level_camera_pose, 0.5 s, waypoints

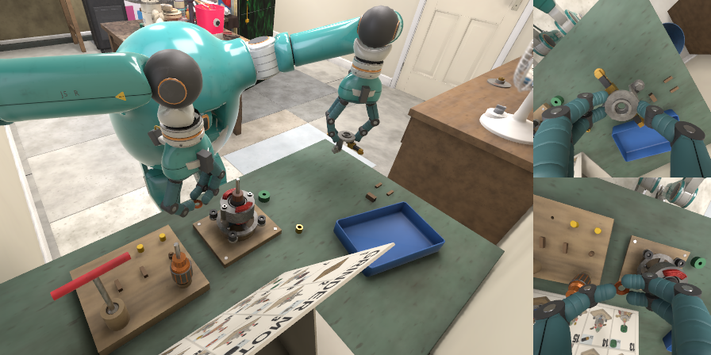R -100 393 379, 3 100 4, 54 -5 84, 8, tips 0 -16 130, 12 7 130, -12 12 131. L 216 369 606, -1 100 -1, 100 1 -3, 35, tips 0 26 145, 12 -25 147, -12 -27 147. Base. Camera 526, 4 65 76, 100 -7 0
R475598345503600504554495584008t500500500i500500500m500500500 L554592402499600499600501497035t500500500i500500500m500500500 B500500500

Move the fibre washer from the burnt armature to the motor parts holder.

R463618336505600503577495564000t500503499i500500501m500495497 L554592402499600499600500497020t500489497i500509498m500509498
